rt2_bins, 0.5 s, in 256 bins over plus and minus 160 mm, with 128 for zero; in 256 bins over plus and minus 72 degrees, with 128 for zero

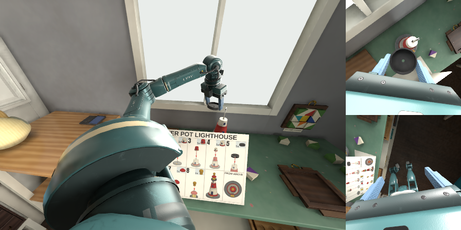R 403 -105 441, 0 0 -100, 0 -100 0, 110. L 482 478 322, 33 6 -94, 18 -98 0, 67. Base. Head 65 31. Camera 67 82 585, 36 78 -52, 91 -42 0

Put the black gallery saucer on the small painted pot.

0 128 128 128 128 128 128 0 151 98 132 128 128 114 110 128 128 128 128 128
